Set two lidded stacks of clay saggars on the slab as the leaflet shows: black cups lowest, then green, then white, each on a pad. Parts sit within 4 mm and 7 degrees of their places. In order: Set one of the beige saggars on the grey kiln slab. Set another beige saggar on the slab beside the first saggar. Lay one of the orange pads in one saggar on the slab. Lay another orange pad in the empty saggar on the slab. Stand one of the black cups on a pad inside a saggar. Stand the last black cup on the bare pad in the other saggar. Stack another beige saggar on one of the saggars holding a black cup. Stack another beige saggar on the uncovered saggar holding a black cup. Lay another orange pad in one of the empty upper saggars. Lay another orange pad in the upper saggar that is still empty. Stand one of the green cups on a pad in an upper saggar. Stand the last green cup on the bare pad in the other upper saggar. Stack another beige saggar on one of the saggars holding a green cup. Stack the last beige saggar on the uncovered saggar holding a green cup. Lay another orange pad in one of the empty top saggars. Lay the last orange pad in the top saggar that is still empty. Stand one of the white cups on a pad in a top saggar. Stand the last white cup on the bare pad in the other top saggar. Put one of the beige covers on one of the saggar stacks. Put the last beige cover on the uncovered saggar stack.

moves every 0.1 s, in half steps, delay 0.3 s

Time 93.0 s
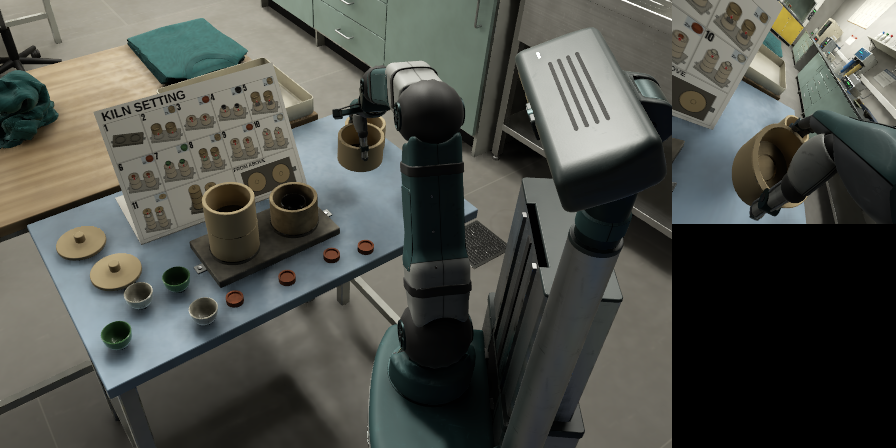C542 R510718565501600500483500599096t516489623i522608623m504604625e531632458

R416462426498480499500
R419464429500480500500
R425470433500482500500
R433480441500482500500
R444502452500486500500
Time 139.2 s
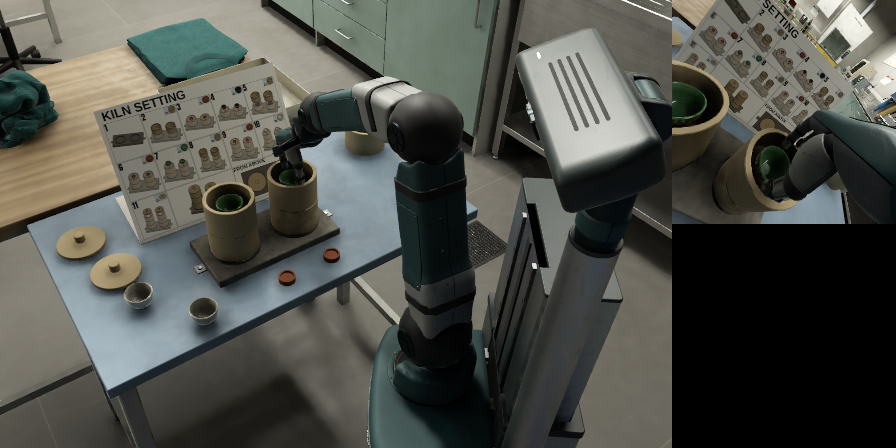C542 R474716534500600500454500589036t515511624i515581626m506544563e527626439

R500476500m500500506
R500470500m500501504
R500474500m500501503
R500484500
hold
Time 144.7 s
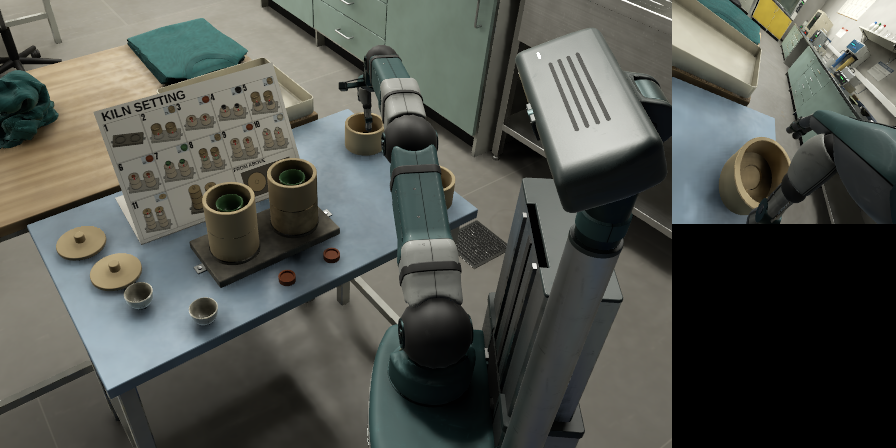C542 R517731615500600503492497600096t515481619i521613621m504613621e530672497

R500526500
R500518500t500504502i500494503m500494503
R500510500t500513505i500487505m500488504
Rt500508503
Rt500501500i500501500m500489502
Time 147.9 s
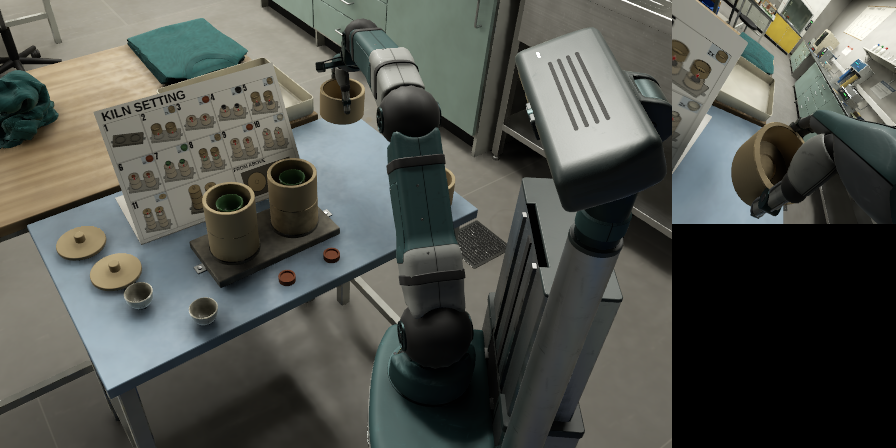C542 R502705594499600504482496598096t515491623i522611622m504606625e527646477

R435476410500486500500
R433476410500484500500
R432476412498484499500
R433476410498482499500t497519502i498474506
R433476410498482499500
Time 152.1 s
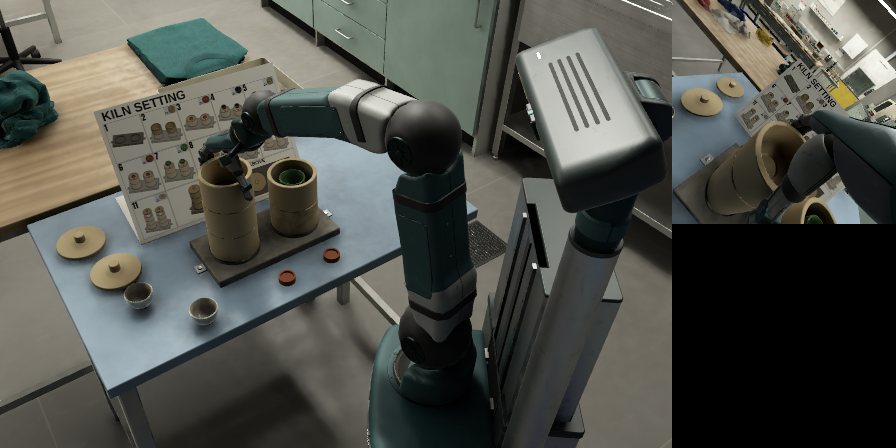C542 R444704512497600503431496572096t515481619i521615618m505612622e526625432

R501496498
R500486500i499499500
R500466500
R500444500
R506430502500502500500
R515430506500504500500i501500500
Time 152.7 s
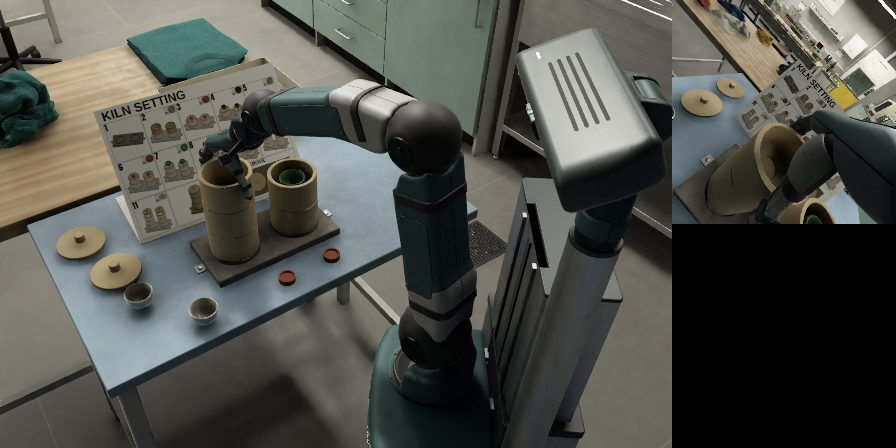C542 R444703512497600503431496572096t515481619i521613620m505613622e526625431

R534446513498508499500
R552470522498512499500
R574496532500516500500
R591516539500520500500
R602528544499524498500
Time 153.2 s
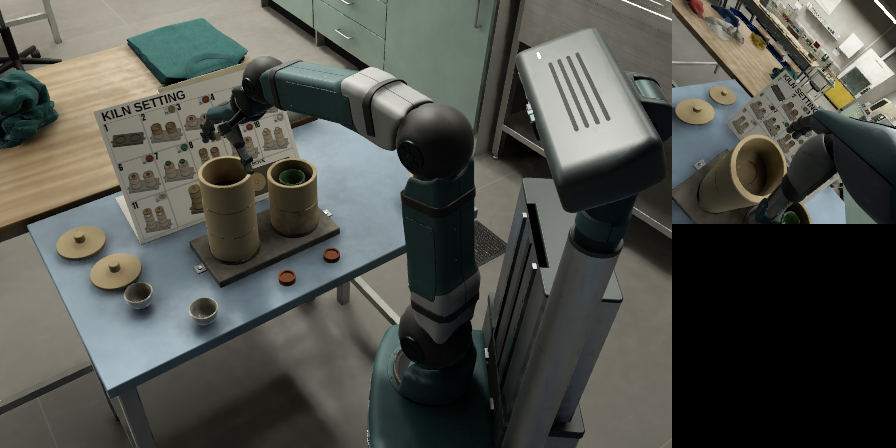C542 R447688513497600503433496574096t515480619i521612620m505613622e530624428

R606532545499526498500
R610532546501526498500
R610530546501526498500
R610530548501528498500
R610532548498528499500
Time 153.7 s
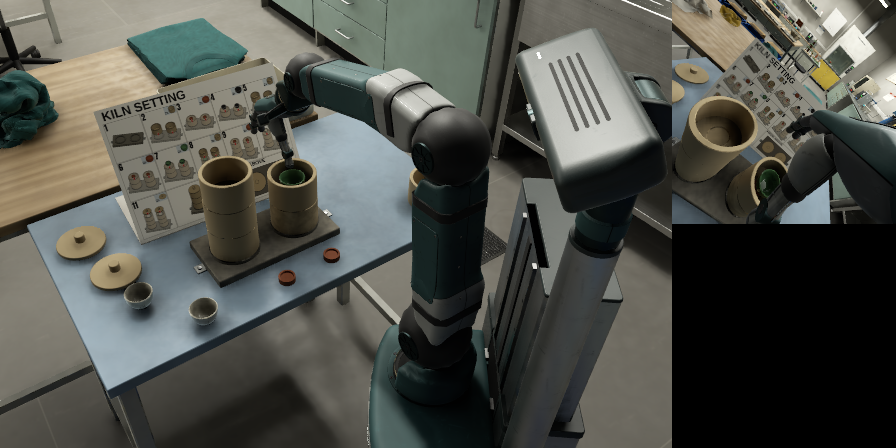C542 R467690521498600502446497584096t515480619i522612620m505613622e534623425

R612532546499528498500
R612532546501526498500
R612532546501526498500
R612532546501526498500
R612532546501526498500
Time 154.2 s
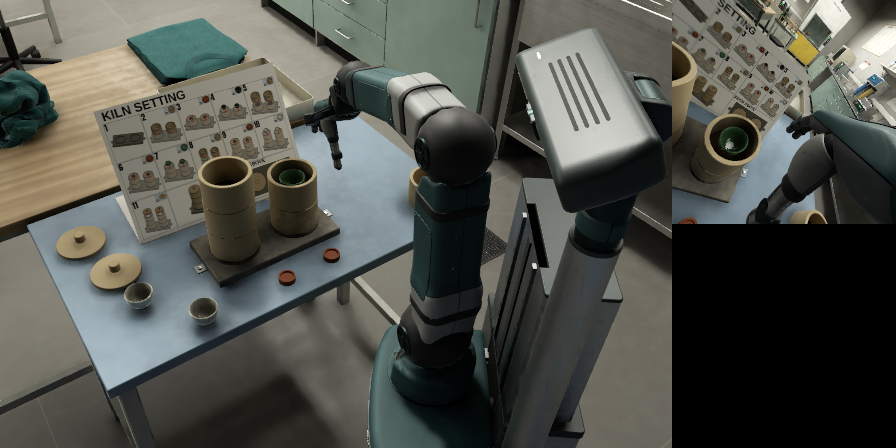C542 R496699534499600501470498595096t515480619i522612620m505613622e535623425

R612532546501526498500
R612532544498524499500
R612532544498524499500
R609534543501522498500
R603536542501520498500
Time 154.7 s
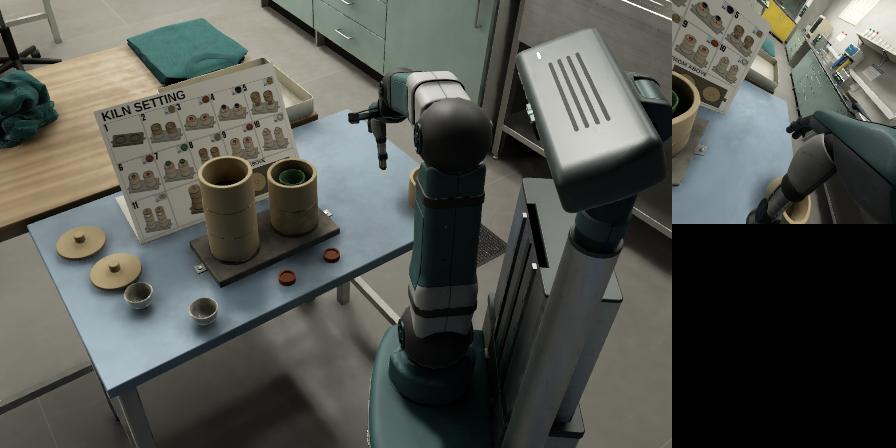C542 R520706544499600501490499600096t515480619i522612620m505613622e536624433

R586544533501516498500
R564554523500512500500
R542558515
R521552508501504498500
R510540503
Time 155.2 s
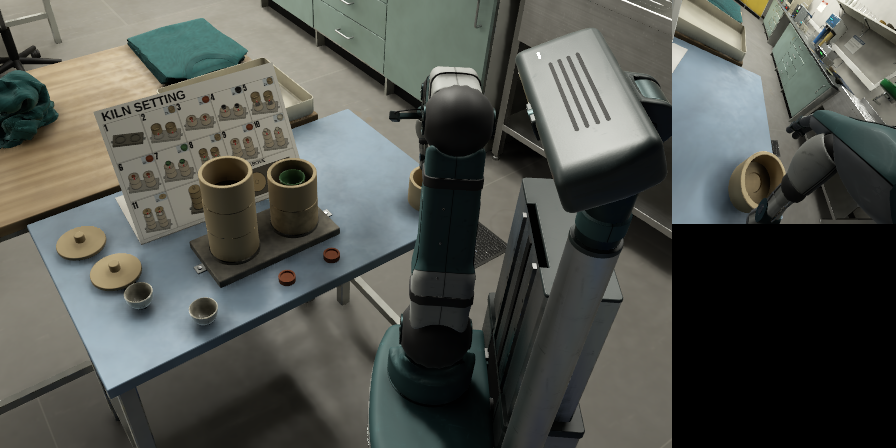C542 R546715555500600500510500599096t515480619i522612620m505613622e540627446

R504526499
R502514499
R500506500500500500500
hold
hold
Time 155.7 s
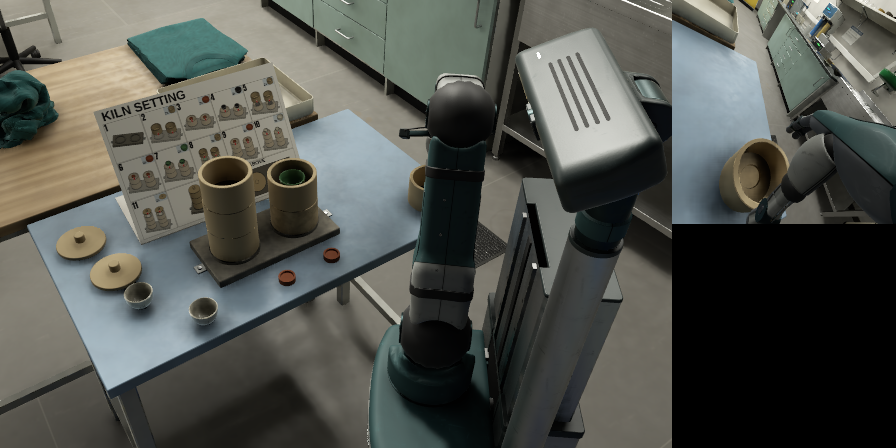C542 R553728557500600500515500599096t515480619i522612620m505613622e542630453

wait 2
R500508500
R501518502
R501536502
R499546502
R499548502
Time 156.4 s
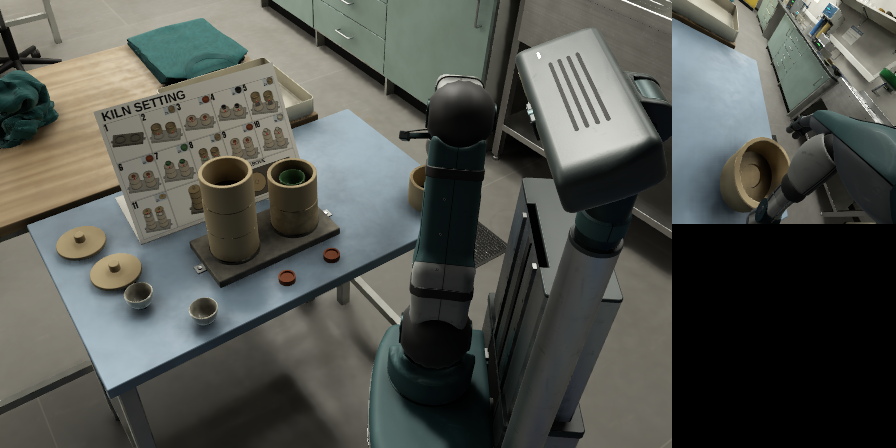C542 R553729557500600500515500599096t515480619i522612620m505613622e542630454

R500540500
R500528500
R500516500t500505503i500496503m500494504
R500508500t500513505i500490505m500488504
R500506500t500514505i500489505m500488503
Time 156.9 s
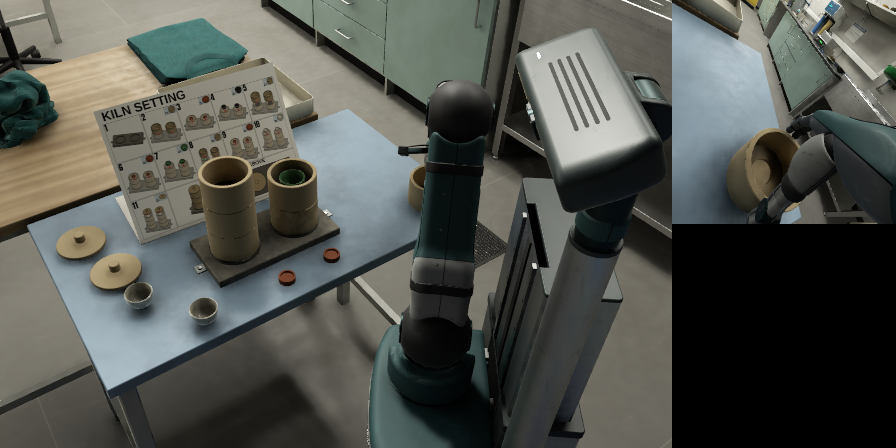C542 R554739558500600500515500599096t515480619i522612620m505613622e543633460

Rt500502500i500498501m500488501
Rt500501500i499497501m499500500
Rt501513504i499490504m500497501
Rt501526506i499483505m500495501
Rt501535506i499478505m500490501
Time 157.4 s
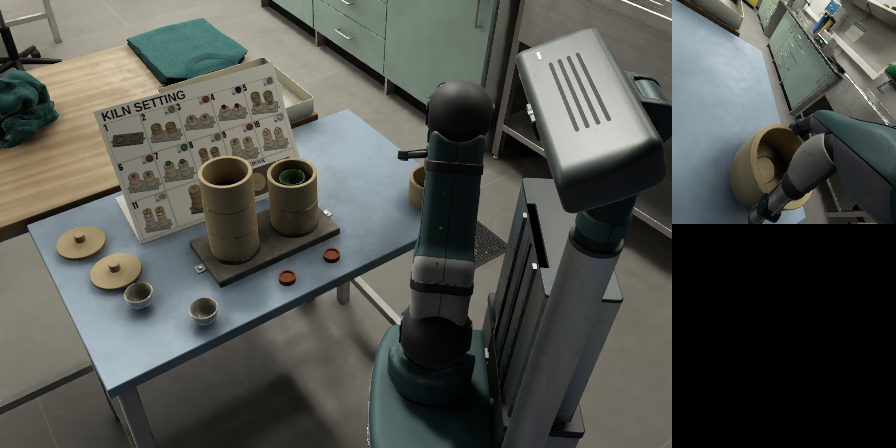C542 R554742558500600500515500599096t515484621i522611622m505603625e543634461

hold
Rt502533505
Rt502527505i500482505m500495500
Rt502521505i500485505m500497500
R501504498t502514504i500488504m500498500
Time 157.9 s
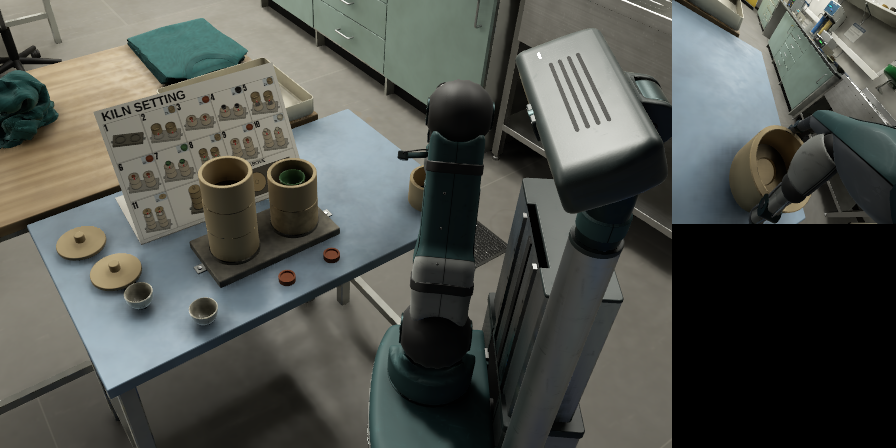C542 R554741558500600500515500599096t514484621i521611622m504600626e543634461

R501500498t502508503i500491503m500499500
R501492498
R501482498m499500500
R501462498t501513504i500495502m500499500
R500438500t501514504
R497418497t500511503i500499500m501496500
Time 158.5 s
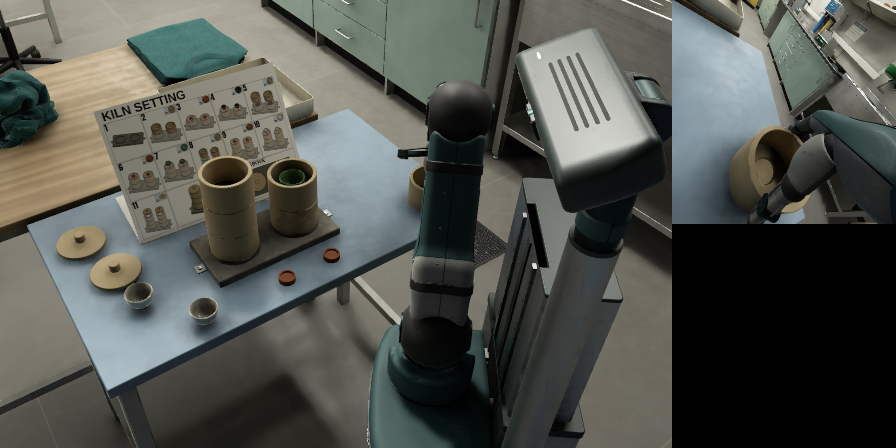C542 R553741558500600500515500599096t515481621i522610622m504601626e543633460

R490406497500498500500t499509503i499494502m500494500
R473408491500494500500t499508502i499492502m500494500
R454422486500490500500t499502500i500499500m500497500
R461454490t500499499i500500499m500496500
R483484495t500497498i500501498m500496499
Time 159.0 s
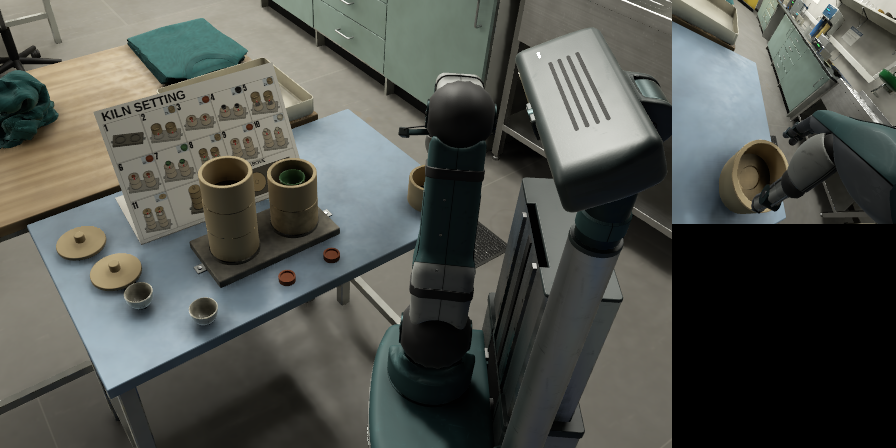C542 R553727558500600500515500599091t516495625i521602625m504599626e541629452

Rt500499499i500498499m500496500
R500500500t500502499i500497499m500495500
Rt500504500i500495500m500495500
Ri500495500m500495500
Rt500504500i500494500m500495500
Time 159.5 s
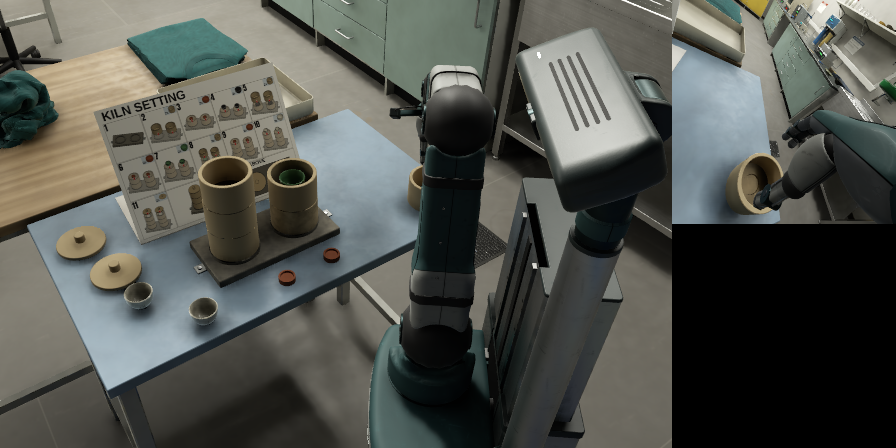C542 R546714556500600500510500600082t515498625i521597626m504592625e539627445

Rt500504500i500494500m500495500
Rt500504500i500494500m500495500
Rt500504500i500494500m500495500
Rt500504500i500494500m500495500
Rt500504500i500495500m500495500
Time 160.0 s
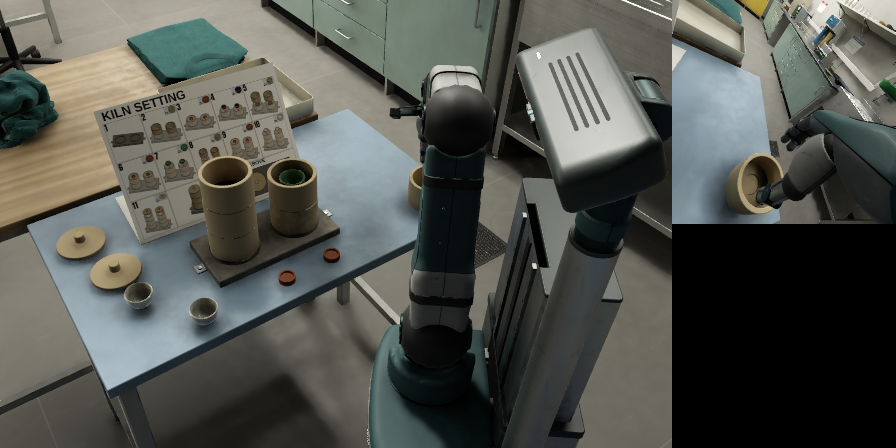C542 R546714556500600500510500600068t515503625i521589625m504584625e539627445

Rt500504500i500495500m500495500
Rt500504500i500495500m500495500
Rt500504500i500495500m500495500
Rt500504500i500495500m500495500
Rt500505500i501495500m500495500
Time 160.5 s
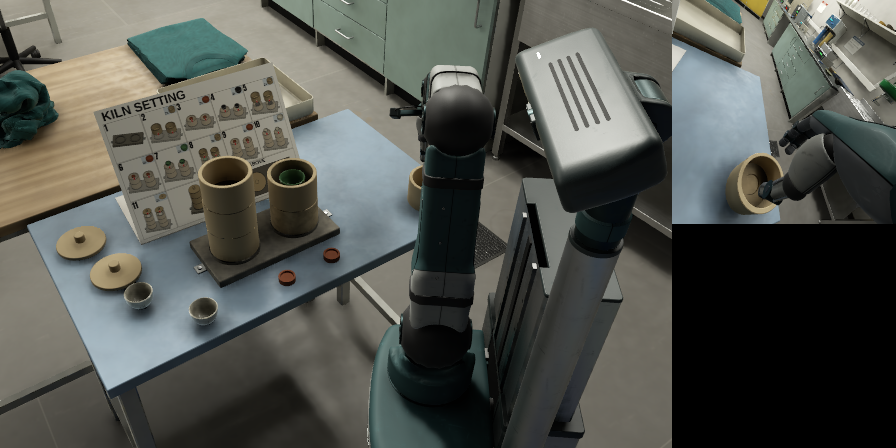C542 R546714556500600500510500600055t515508625i521581625m504577625e539627445

Rt500505500i501495500m500495500
Rt500505500i500495500m500495500
Rt500505500i500496500m500495500
Rt500505500i500496500m500495500
Rt500506500i500496500m500495500
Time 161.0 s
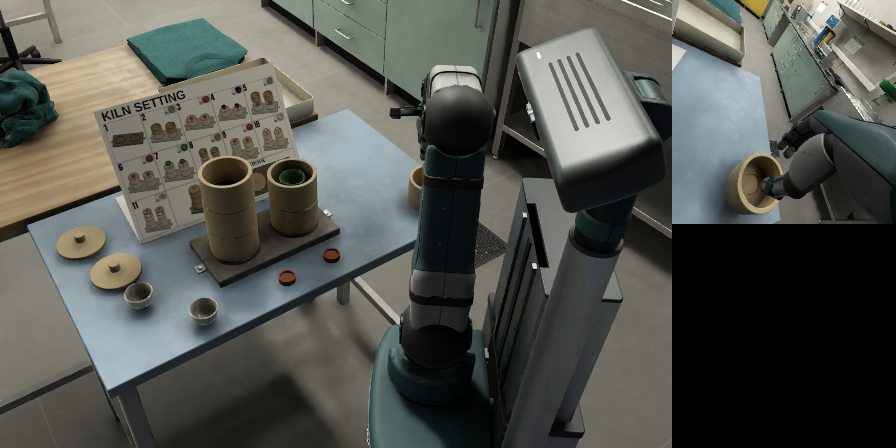C542 R546714556500600500510500600043t515514625i521574625m504570625e539627445

Rt500506500i500496500m500495500
Rt500506500i500496500m500495500
Rt500506500i500496500m500495500
Rt500506500i500495500m500495500
Rt500506500i500495500m500495500
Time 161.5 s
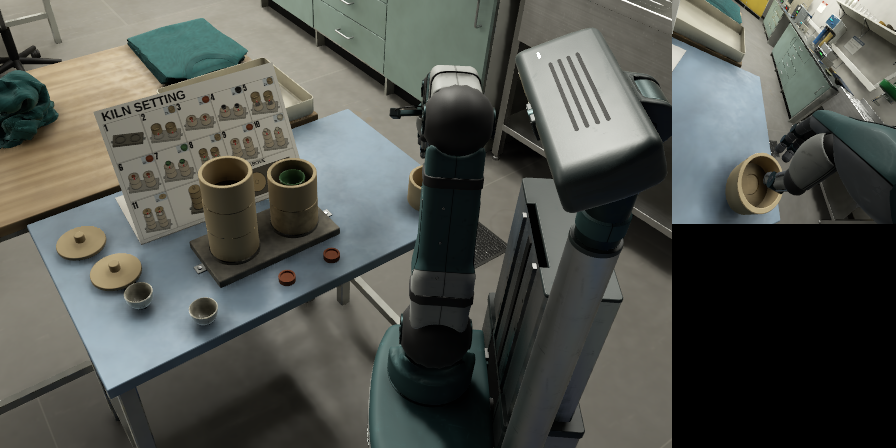C542 R546714556500600500510500600027t515522625i521567625m504562625e539627445

Rt500506500i500495500m500495500
Rt499506500i500495500m500495500
Rt499506500i500495500m500496500
Rt500506500i500495500
Rt500506500i500495500
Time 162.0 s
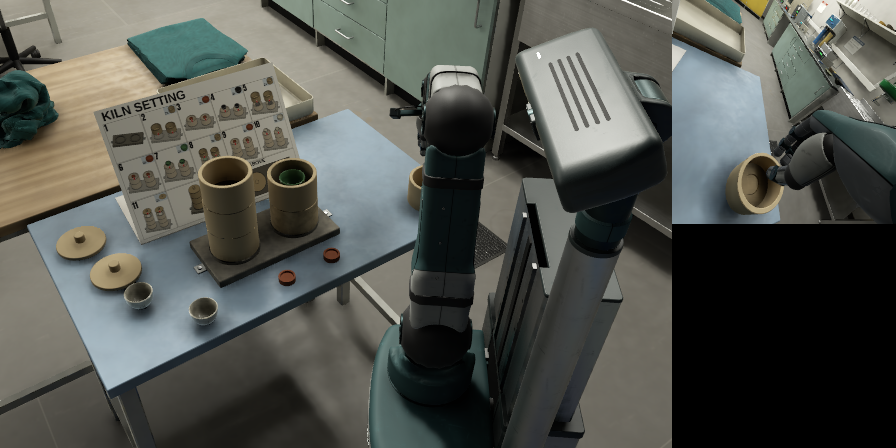C542 R546714556500600500510500600013t516530625i521561625m504555626e539627445

R502502501t500491500i500511500m500515500
R504508501t500478499i500523500m500527501
R510520503500502500500t500470500i500531500m500539500
R515534504t500462499i500536500m500538499
R519542505500504500500t500463496i500535496m500538495
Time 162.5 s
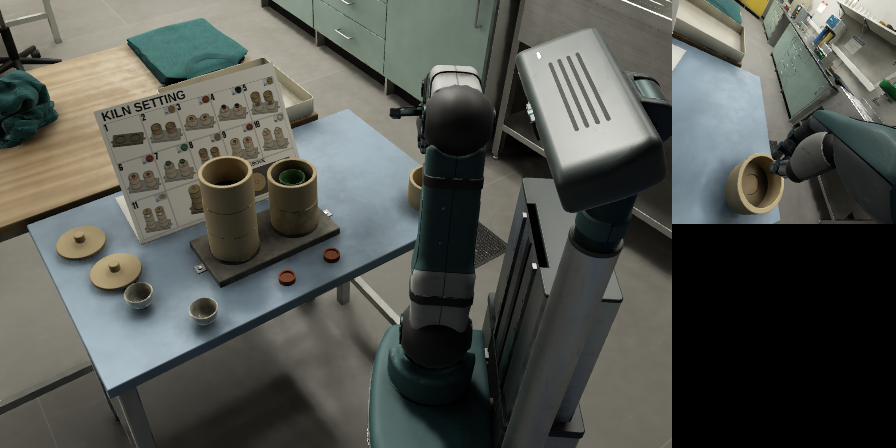C542 R546714556500600500510500600000t515538625i521554626m504551626e539627445

R521546508500504500500t500472494i500528494
R521542508500504500500m500515496
R517538505500504500500t500493497
R514528502
R510516501500502500500
